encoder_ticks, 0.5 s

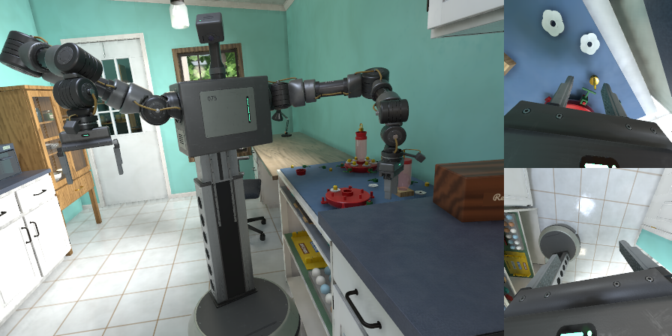R joints -2 120 8 135 -72 24 141, 316 -471 309, 0 0 -100, 0 -100 0, 110. L joints 97 54 -120 97 -66 2 -27, 494 434 88, 0 0 -100, 36 -93 0, 52. Torso joints 766. Base. Camera 1171 -406 481, -88 40 -25, 44 89 -10
2024,3410,2141,3581,1233,2326,3658,110,3154,2663,688,3151,1299,2067,1745,52,766,0,0,2048

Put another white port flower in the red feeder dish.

2025,3411,2141,3581,1233,2326,3658,110,3106,2596,687,2939,1329,2128,1702,52,766,0,0,2048
